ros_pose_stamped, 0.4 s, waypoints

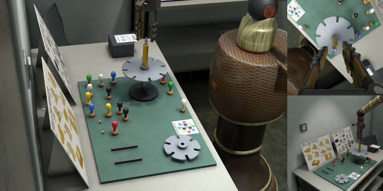R 535 -24 301, 0 0 -100, 77 -63 0, 43. Base. Camera 1055 1434 1146, -27 -76 -60, -95 31 4
pose: {position: {x: 0.5346, y: -0.0235, z: 0.3010}, orientation: {x: 0.904, y: 0.428, z: -0.002, w: 0.000}}
gripper: {position: 0.0426}
base: {forward: 0.0000, left: 0.0000, turn_left: 0.000}

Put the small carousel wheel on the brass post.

pose: {position: {x: 0.5325, y: 0.0162, z: 0.3318}, orientation: {x: 0.835, y: 0.550, z: -0.003, w: 0.000}}
gripper: {position: 0.0543}
base: {forward: 0.0000, left: 0.0001, turn_left: 0.000}
